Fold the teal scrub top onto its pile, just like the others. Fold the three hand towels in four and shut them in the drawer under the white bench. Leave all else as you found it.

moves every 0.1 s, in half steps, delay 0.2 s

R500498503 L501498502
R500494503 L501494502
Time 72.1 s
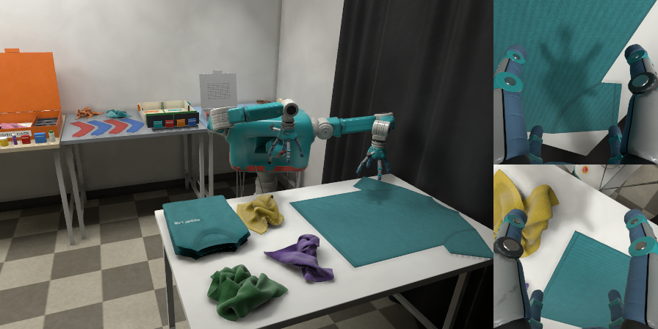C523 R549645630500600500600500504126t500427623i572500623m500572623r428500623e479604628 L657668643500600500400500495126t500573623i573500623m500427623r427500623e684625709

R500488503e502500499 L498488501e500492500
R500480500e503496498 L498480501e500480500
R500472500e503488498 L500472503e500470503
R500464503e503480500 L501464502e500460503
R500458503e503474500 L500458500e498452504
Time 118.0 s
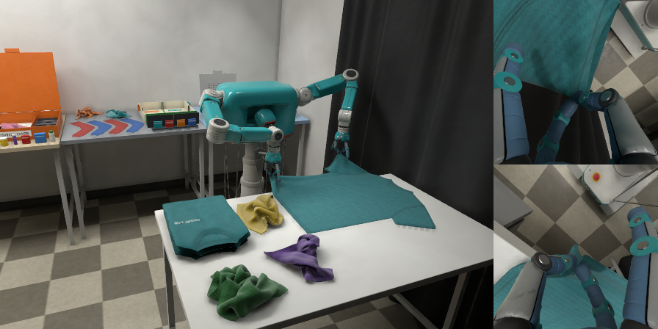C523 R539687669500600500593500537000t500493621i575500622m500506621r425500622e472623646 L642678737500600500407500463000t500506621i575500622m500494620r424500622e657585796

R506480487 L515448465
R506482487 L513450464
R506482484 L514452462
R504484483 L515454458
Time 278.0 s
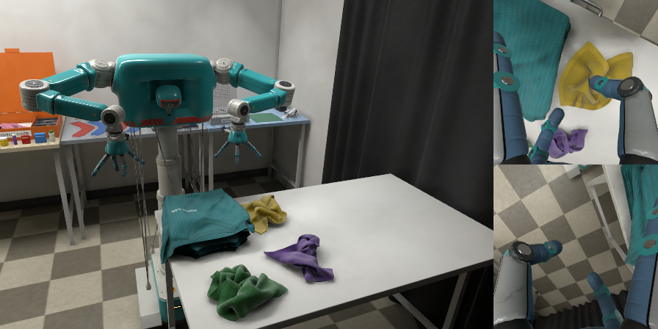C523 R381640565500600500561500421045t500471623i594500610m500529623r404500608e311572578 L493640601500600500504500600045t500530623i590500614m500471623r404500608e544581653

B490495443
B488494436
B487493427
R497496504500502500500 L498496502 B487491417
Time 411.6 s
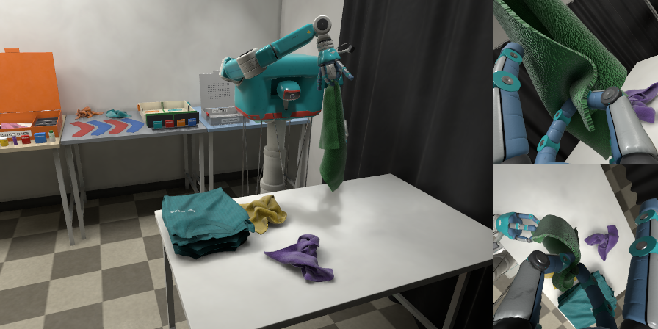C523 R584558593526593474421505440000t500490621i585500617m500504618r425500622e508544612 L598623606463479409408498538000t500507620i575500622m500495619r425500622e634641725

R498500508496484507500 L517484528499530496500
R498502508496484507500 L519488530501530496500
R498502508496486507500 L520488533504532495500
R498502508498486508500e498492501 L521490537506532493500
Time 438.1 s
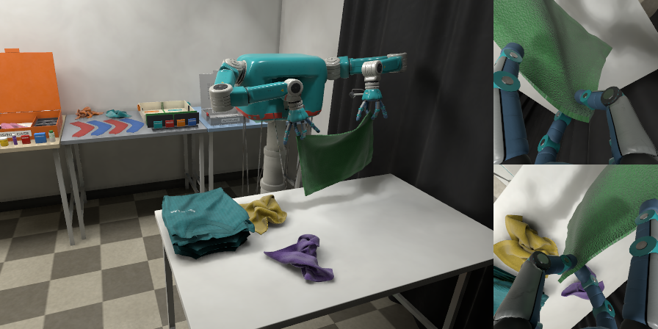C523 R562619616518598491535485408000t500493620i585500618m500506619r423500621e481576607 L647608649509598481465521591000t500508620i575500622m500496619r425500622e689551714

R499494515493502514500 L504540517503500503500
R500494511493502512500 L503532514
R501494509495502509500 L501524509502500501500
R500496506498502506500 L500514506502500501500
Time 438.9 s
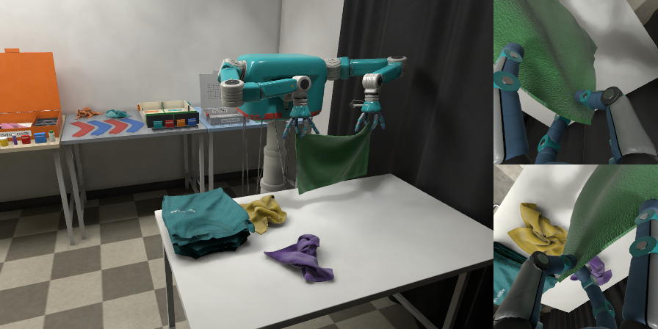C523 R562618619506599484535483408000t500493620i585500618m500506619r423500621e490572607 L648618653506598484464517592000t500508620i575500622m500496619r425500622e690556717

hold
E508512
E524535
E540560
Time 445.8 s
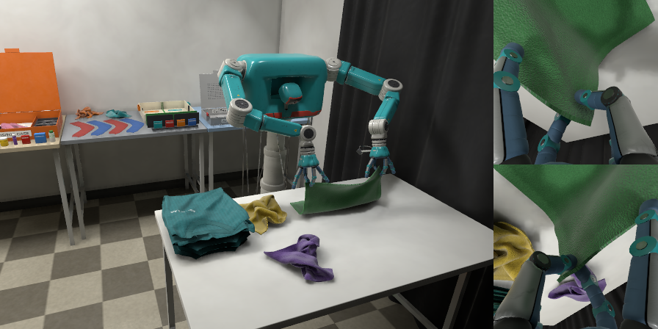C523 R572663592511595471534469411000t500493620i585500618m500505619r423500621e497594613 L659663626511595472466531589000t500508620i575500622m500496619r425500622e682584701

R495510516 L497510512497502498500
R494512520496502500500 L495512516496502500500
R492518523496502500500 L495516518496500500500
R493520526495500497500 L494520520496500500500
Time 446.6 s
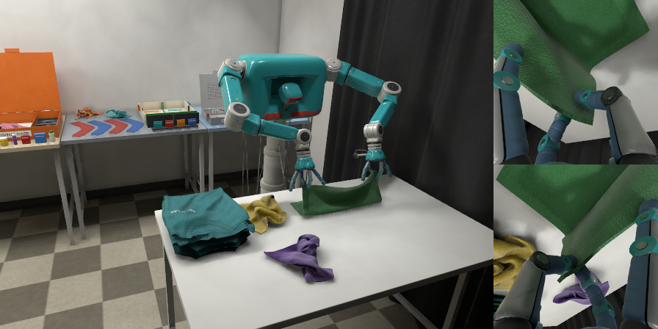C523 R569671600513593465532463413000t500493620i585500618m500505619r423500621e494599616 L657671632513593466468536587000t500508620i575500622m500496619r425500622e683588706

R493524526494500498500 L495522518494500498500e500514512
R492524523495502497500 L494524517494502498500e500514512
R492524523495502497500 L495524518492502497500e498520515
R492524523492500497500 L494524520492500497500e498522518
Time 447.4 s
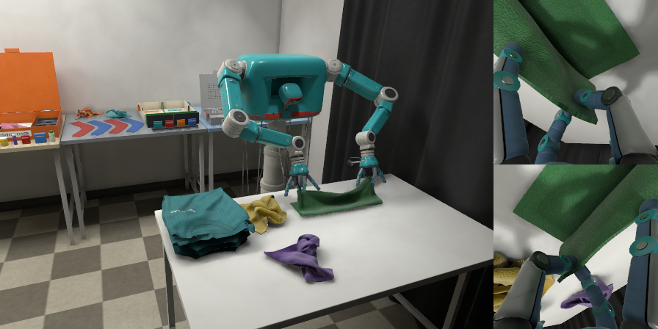C523 R566683610515589456530454416000t500493620i585500618m500505619r423500621e493608620 L655683639515589456471546584000t500508620i575500622m500496619r425500622e682596712

R493526522492500497500 L494526517492500497500
R493526522492502497500 L494526517492502497500
R494526520490502496500 L495526516490502496500
R494528520490500496500 L498526515490500496500
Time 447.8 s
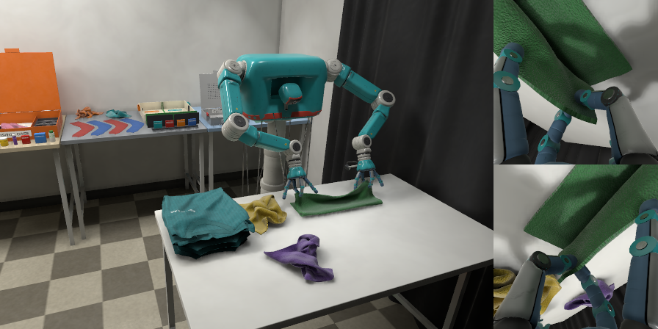C523 R565688613516586452528449419000t500493620i585500618m500505619r423500621e492613624 L654688642517586452472551581000t500508620i575500622m500496619r425500622e681602717

R495526516492500497500e505516515 L497526512492500497500
R496522514495500497500 L496522510494500498500
R499514509497500498500 L497516508496500500500
R498510506 L498510506
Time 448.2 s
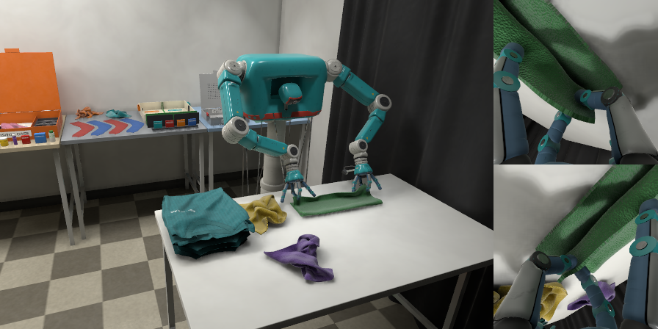C523 R564694617519582447527443422000t500493620i585500618m500505619r423500621e493617628 L654695645518583447473556578000t500508620i575500622m500497619r425500622e678608720

R498504503497500501500 L498504503498500499500
hold
hold
R500498500
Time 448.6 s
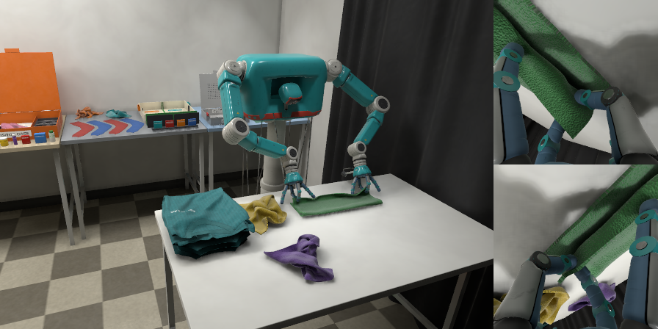C523 R564696617518582446527442423000t500493620i585500618m500505619r423500621e493619629 L653696645519582446474557578000t500508620i575500622m500497619r425500622e678609721

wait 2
R498496503t500516489m500477482r499500499 L501496503t500483488i501500500m500523481r499500499
R498496506t500509494i504500497m500486490r493500496 L500496504t500490494i507500496m500514490r493500496
R498496506t500494501i508500494m500505501r489500493 L498496506t500506500i512500494m500493500r484500491
R498494506t500491503m500511504r485500490 L498496506t500508503i518500489m500488504r484500491
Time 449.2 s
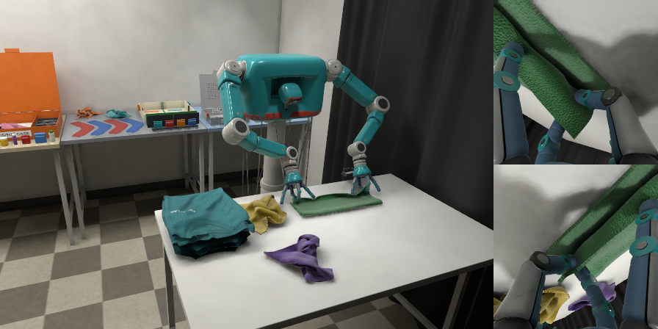C523 R564696618518582446527443423000t500493620i586500617m500505619r420500620e493619629 L653696646519582446474557578000t500508620i578500620m500496620r422500620e678609722

R497494505t500481503i506500495m500522504r487500490 L498494506t500517503i513500491m500478504
R497496505i505500496r490500492 L498494506t500515503i508500493m500480504r494500495
R497496505t500491501m500512501 L498496506t500509500i504500497m500488501
R498494506m500504500 L498496506t500503500i505500496r497500497
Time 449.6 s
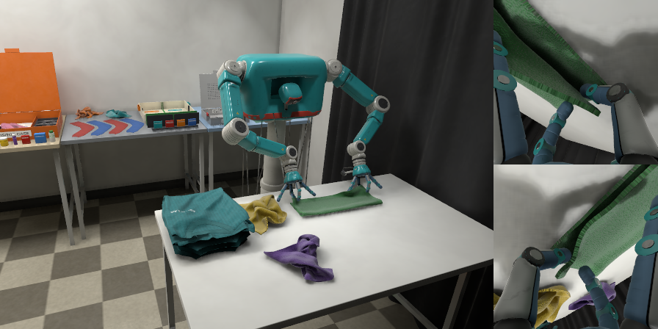C523 R564695619518582446527443423031t500477623i592500612m500521623r406500610e492619629 L653695646519582446474557578029t500522623i592500612m500479623r409500613e678609722

R497496508i503500497 L497496508i505500495
R495498511t500501500 L495496511i503500498
R494496517 L494496517r496500497e503496507
R492494523i503500498 L492494523i502500498
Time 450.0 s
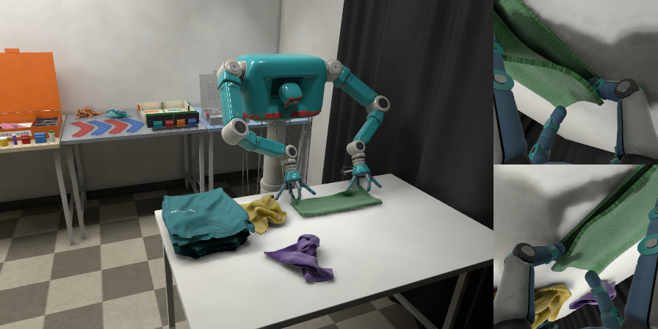C523 R563695620518582446527443423037t500475623i595500610m500525623r404500608e492619629 L653695648519582446474557578037t500525623i595500610m500475623r409500613e678609724

R492494528 L490492527t500499500i501500499
R490492531i502500498 L490492531r497500497
R490486531 L490488531r497500497
R489482529e496500500 L491482530
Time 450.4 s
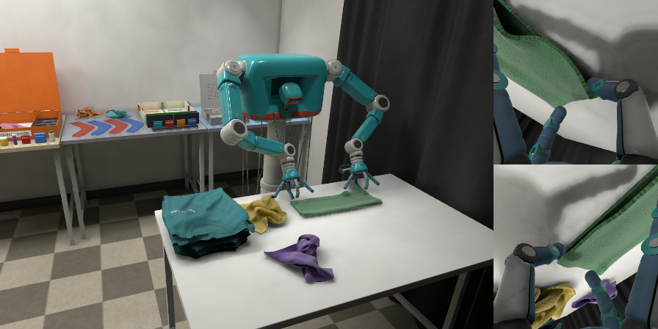C523 R561694626518582446527443423037t500475623i596500609m500525623r404500608e491620631 L651694654519582446474557578037t500525623i596500608m500475623r406500611e679608727

R490480527e498498496 L492478528r498500498
R492476523502500501500t500496500m500504500 L492474523t500505500m500496500
R494470517506500502500t500488500m500512500 L495470516506500502500t500512500m500489500
R496466510512498503500m500511500 L496468510511498505500m500489500r498500498
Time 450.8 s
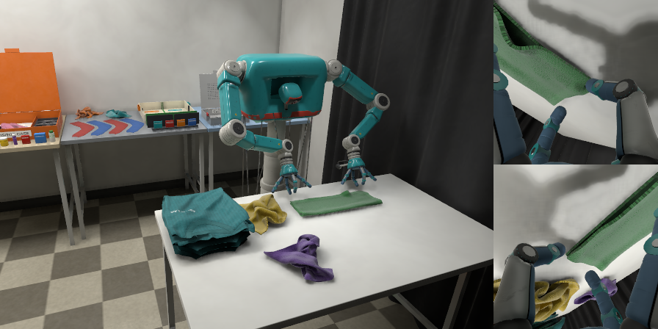C523 R559690632518582446527443422038t500475623i596500608m500526623r404500608e490620630 L649690659519582446474557578038t500525623i596500608m500474623r407500612e681606731

R498464503516498505500 L500466504516498505500
R501464503517498506500 L498464503517498506500r498500498e516462475
R500464504517496506500 L498462503519496507500r498500498
R499464502517496506500 L499464502517496506500r498500498
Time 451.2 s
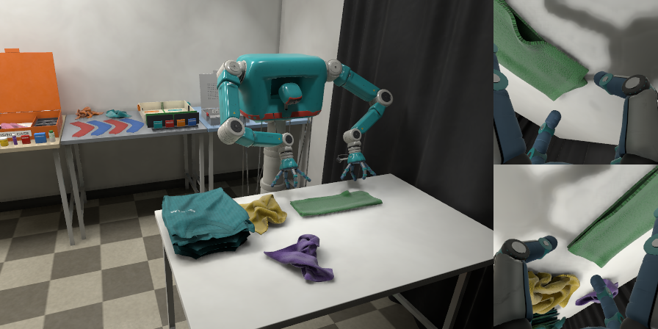C523 R559683633516588455530452417059t500463623i596500608m500536623r404500608e488617627 L648683661516588455471548583059t500536623i596500608m500464623r408500613e684599728

R499468502515498507500 L502468501516498505500
R500472500511498505500e504480483 L499472502512498503500
R500478500508498503500 L500476500508498503500
R499482502506500502500 L500482500506500502500r496500497
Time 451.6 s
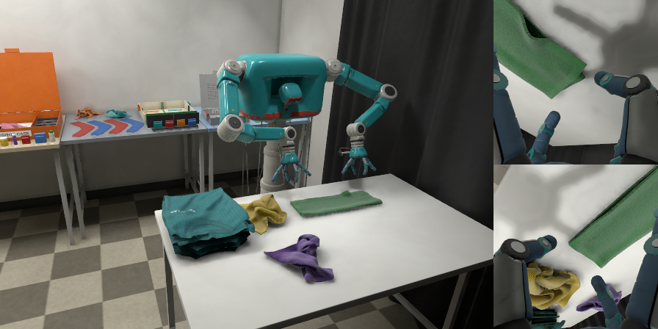C523 R559677634513593465533463413060t500463623i596500608m500536623r404500608e488612623 L648677661513593466467537587060t500536623i596500608m500463623r410500614e687593724

hold
L499496502
R500498500 Lr497500497
Lr497500497
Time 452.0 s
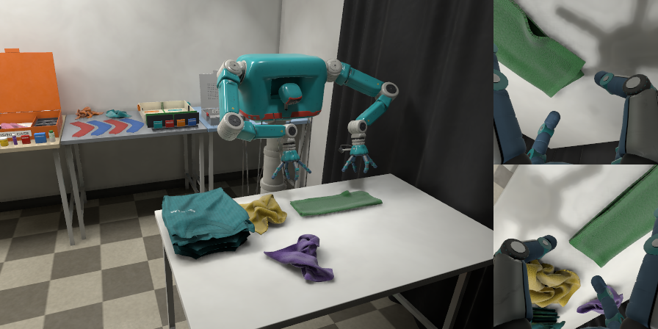C523 R559675634512594468534466412060t500463623i596500608m500537623r404500608e488611622 L648675661513594468467534588060t500536623i596500608m500463623r407500611e687592724

Lr497500497
Lr498500498
B502500495
R499498502 B508500482
Lr498500498 B516499463
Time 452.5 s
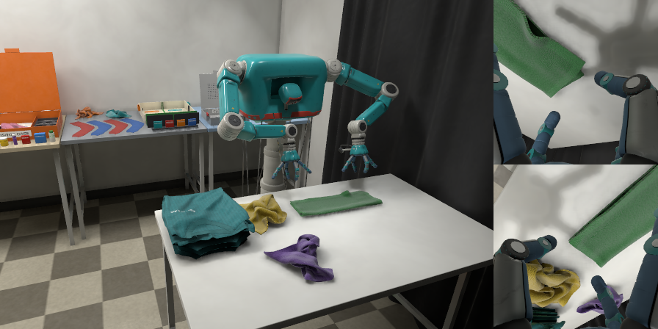C523 R559675633512594468534466412060t500463623i596500608m500537623r404500608e488611622 L648675661513594468467534588060t500536623i596500608m500463623r408500612e687592723

L499498494r498500498 B522499447
R498500496 Lr498500498 B525498441
B523498445
B518496462
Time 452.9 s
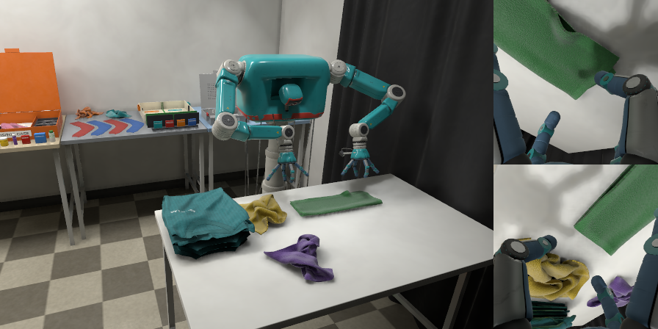C523 R550675624508594467521466408060t500463623i596500608m500537623r404500608e478611623 L642675639508594467479534592060t500536623i596500608m500463623r409500613e690592695

Lr496500497 B510494487
R501496503 L502496507
hold
L500496506r497500497
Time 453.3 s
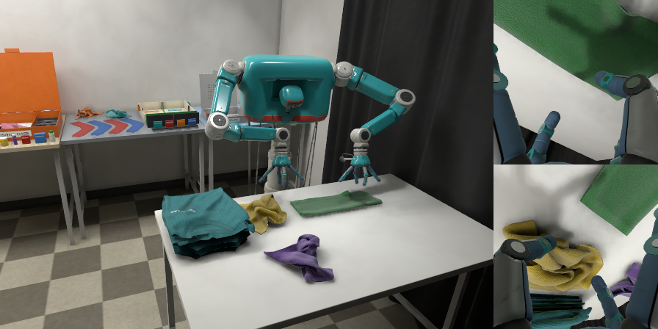C523 R546675620506594466515466407060t500463623i596500608m500537623r404500608e474611624 L639675628506594467486534593060t500536623i596500608m500463623r407500612e690592680

Lr497500497
Lr497500497
Lr498500498
hold
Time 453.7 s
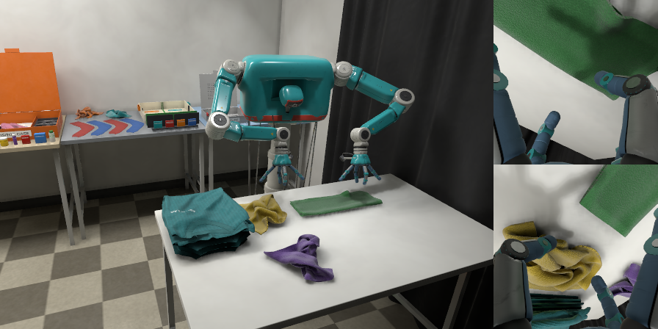C523 R546675620506594466515466407060t500463623i596500608m500537623r404500608e474611623 L639675628506594467486534593060t500536623i596500608m500463623r407500612e690592681

hold
Lr498500498
Lr496500496 B500500500
Rt500498501i499500502m500503501r501500502
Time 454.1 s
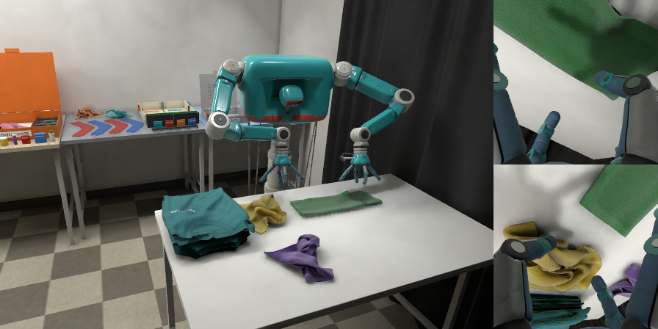C523 R546675620506594466515466407060t500463623i596500608m500537623r404500608e474611624 L639675629506594466486534593060t500536623i596500608m500463623r408500613e690592681

Rt500488503i493500506m500512503r507500506
Rt500476502i484500511m500525502r516500511
Rt500472500i479500513m500528500r521500513
Rt500475497i483500509m500526497r517500509
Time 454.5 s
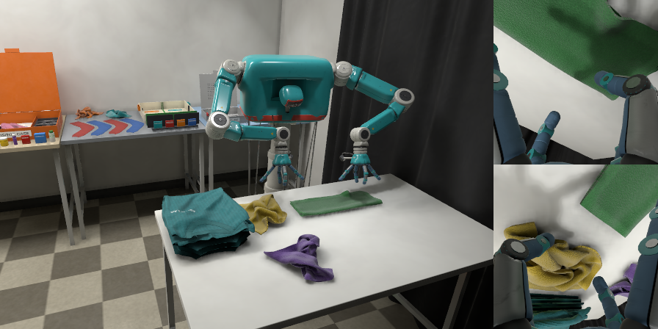C523 R546675620506594466515466407082t500452626i590500614m500547626r410500614e474611624 L639675629506594466486534593060t500536623i596500608m500463623r408500612e690592681

Rt500486497r509500503
Rt500493498i498500500m500508498r502500500
Ri502500498
Rt500499500i502500498m500499500r499500499 Lt500499500m500501500
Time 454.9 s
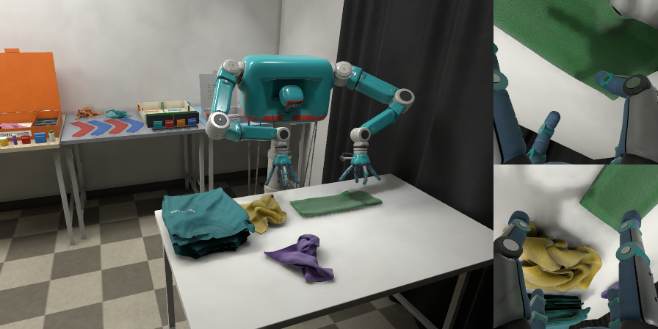C523 R546675620506594466515466407126t500428623i570500626m500572623r429500625e474611624 L639675629506594466486534593060t500536623i596500608m500463623r408500612e690592681

R495496502t500512500i494500497m500491500r508500499 L501496503500502500500r497500497
R487492501502498501500i492500497m500488500r512500500 L505494504503508499500
R476486502504494501500t500511499m500489499r510500499 L508492507504514500500
R465482502504492501500t500507499i496500497m500490499r510500499 L512490509505520498500
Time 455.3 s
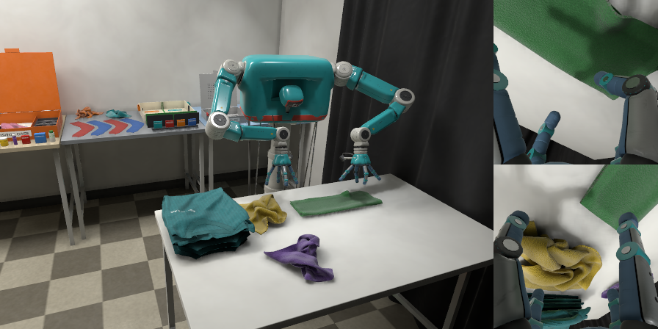C523 R544674620506594467516467407111t500438624i561500625m500563624r437500624e473611623 L640674629505594467489533594058t500536623i596500608m500464623r408500613e691591681

R454480504506492502500t500506500i492500499m500489500r510500500 L515490510505526498500
R447480506506492500500t500506500i489500500m500488500r511500500 L517488511507532498500
R444480507506490500500t500506500i489500500m500487500r512500500 L517486513510532497500
R441482508507490503500t500506500i489500500m500488500r511500500e442466500 L517488511510532497500
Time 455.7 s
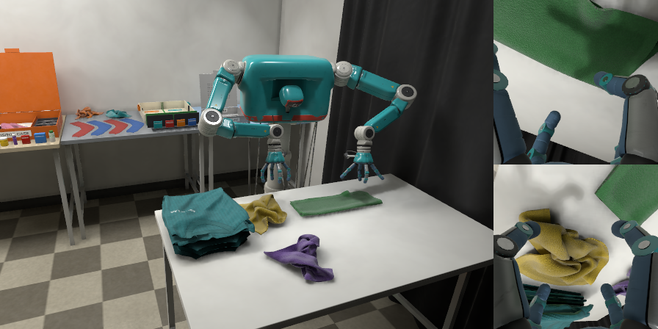C523 R536671621507595471521470407094t500445623i554500623m500552623r447500623e463606623 L642673631501596471506529595058t500536623i596500608m500464623r409500613e693585683

R441484510507490503500t500507500i489500500m500488500r512500500e444464502 L517490511508534496500
R441486510506490502500t500508500i488500500m500488500r512500500 L517492511508534496500
R440488512506488502500t500508500i488500500m500494500r512500500 L515492510510534497500
R439492514507488503500t500508500i495500500m500495500r505500500 L514494509510532497500
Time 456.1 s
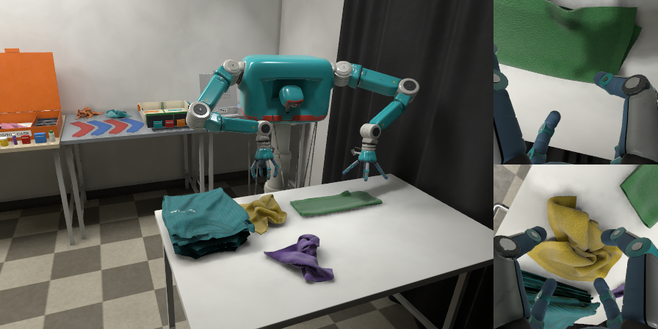C523 R521667623507597476530475408069t500454623i540500624m500537623r462500623e450599624 L646671633496598478533522592058t500536623i596500608m500464623r409500613e694578683

R439496514506488502500t500512500i494500500m500496500r505500500 L514494509508532496500
R439498515503484503500t500501500i497500499m500497500r503500499 L514496507505534498500
R438498517500480504500t500507498i485500496m500487496r514500496 L514498509503534499500
R435500520498478506500t500504500i498500500m500499500r501500500 L512498509503534499500
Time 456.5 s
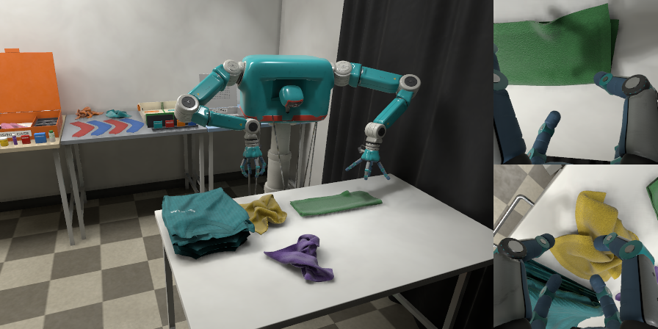C523 R510667625508598480539479410056t500463623i534500623m500533623r467500623e438592628 L649670635494599484552516584058t500536623i596500608m500464623r409500613e695574682

R435502520498478506500t500508499i492500498m500492498r508500498e450464530 L512498509503534499500
R434506522499478504500t500515496i483500494m500483494r516500494e454460532 L512498507503534499500
R437506521499478504500t500502500i499500500m500499500r501500500e457464535 L512500507503534499500
R438508524499478504500t500497501i508500502m500508502r491500502 L511500506503534499500
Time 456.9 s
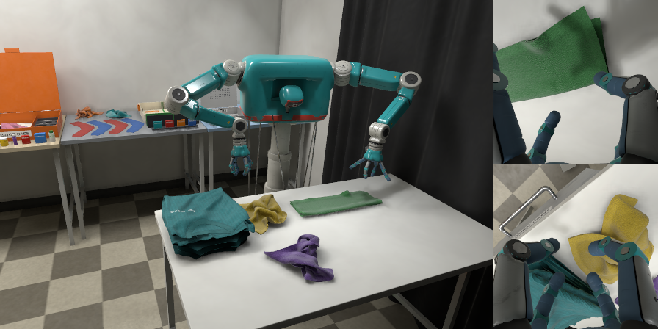C523 R496668629507598481554480418039t500471622i524500621m500523621r477500621e427585635 L651670637491599488572514568058t500536623i596500608m500464623r409500613e695571683

R437510526499478504500 L510500508503532499500
R437510526499480504500m500509502r491500502 L509500505502530501500
R441512525499482504500i504500501 L507500505502528501500e497490490
R450512524499482504500 L507500505503526499500
